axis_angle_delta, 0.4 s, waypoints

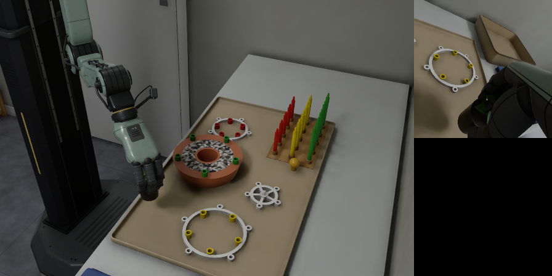R 498 -249 127, -1 0 -100, 86 -52 0, 49, tips 20 22 148, 28 89 150, 5 90 150, -16 84 145. Base. Camera 1047 -924 907, -39 70 -60, 87 49 0

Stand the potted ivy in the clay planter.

position: -0.1 0.0 0.1; rotation: -0.07 -1.00 -0.01 0.1; gripper: 3.4; thumb: 0.1 0.9 -0.1; index: 0.0 -0.7 -0.1; middle: 0.0 -0.3 -0.1; ring: 0.0 0.0 0.0
base: -0.9 0.0 0.0
